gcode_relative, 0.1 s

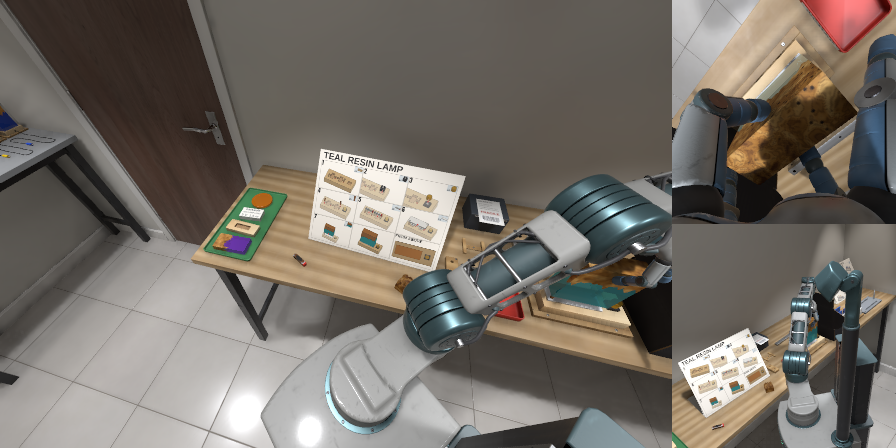R -128 -593 189, 1 0 -100, 61 -80 1, 43, tips 0 -31 156, 108 0 151, 0 31 156, -98 0 156. Base. Camera 2 114 699, 53 -41 -74, -61 -79 0

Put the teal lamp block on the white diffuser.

G91 G1 X-0.6 Y0.0 Z-1.6 A0.0 B0.0 C0.0 S28.5
